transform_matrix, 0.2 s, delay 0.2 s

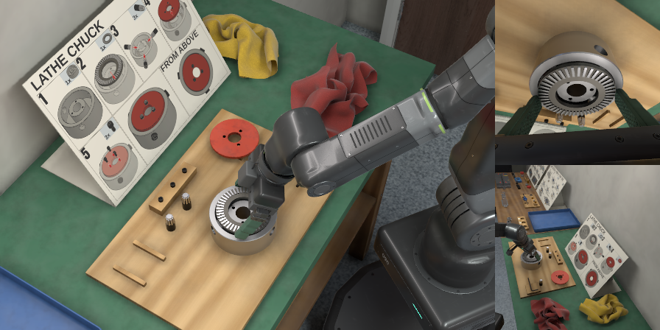R 455 -163 81, 40 -17 -90, 39 92 0, 100. Camera 715 489 1147, -23 -55 -80, -92 39 -1
matrix: -0.832 0.387 0.397 0.455 0.350 0.922 -0.166 -0.163 -0.430 0.001 -0.903 0.081; gripper: 0.100

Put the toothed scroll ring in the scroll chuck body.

matrix: -0.832 0.388 0.397 0.455 0.351 0.922 -0.166 -0.164 -0.430 0.001 -0.903 0.079; gripper: 0.110
